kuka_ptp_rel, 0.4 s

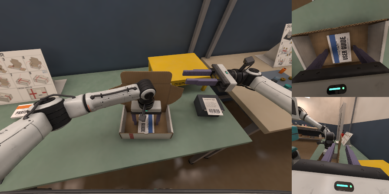R joints 53 52 -59 68 161 -78 82, 516 -175 271, 1 100 0, 100 -1 -2, 45. L joints 62 10 -82 83 62 -89 70, 436 -2 20, 0 -1 -100, 1 100 -1, 106. Torso joints 393. Base. Head 0 50. Camera 147 0 578, 64 0 -76, 0 -100 0

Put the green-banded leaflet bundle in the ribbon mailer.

R: PTP_REL {A1 0.03, A2 0.06, A3 0.02, A4 0.09, A5 0.02, A6 0.03, A7 0.06}
L: PTP_REL {A1 4.33, A2 0.71, A3 1.95, A4 4.00, A5 4.10, A6 -4.52, A7 2.22}
